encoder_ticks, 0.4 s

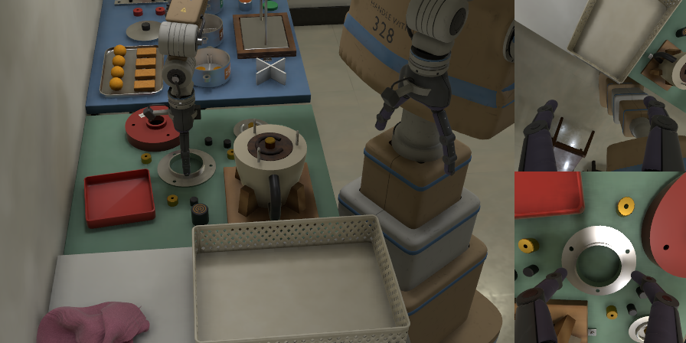R joints 91 38 -123 83 -57 4 -100, 418 -350 43, 0 0 -100, -55 -83 0, 98, tips 0 -59 146, 0 55 147. L joints 149 27 -119 114 -70 46 -98, 332 222 381, 0 0 -100, 0 -100 0, 126, tips 0 75 146, 0 -74 147. Torso joints 480. Base. Camera 1102 774 1103, -47 -59 -65, -78 63 0
3088,2481,646,2992,1403,2088,906,98,0,-59,146,0,55,147,3742,2353,692,3342,1251,2568,931,126,0,75,146,0,-74,147,480,0,0,2048

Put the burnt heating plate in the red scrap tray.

3104,2486,650,3003,1387,2095,909,95,0,-56,146,0,56,147,3742,2353,692,3342,1251,2567,931,126,0,75,146,0,-74,147,480,0,0,2048
